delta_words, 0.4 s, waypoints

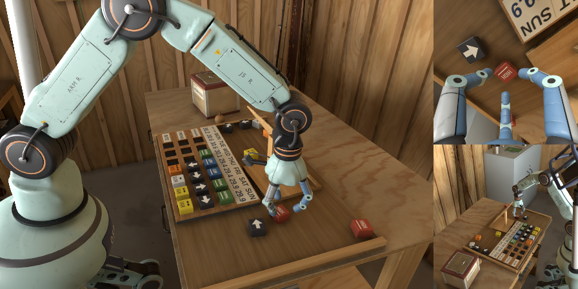R 142 523 546, 1 100 0, 76 0 65, 52, tips 0 -34 147, 29 17 147, -29 17 147. Base. Camera 586, -2 53 85, 100 4 0

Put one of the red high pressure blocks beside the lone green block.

R down 22 close 10t500505500i495497500m505497500 B500500500
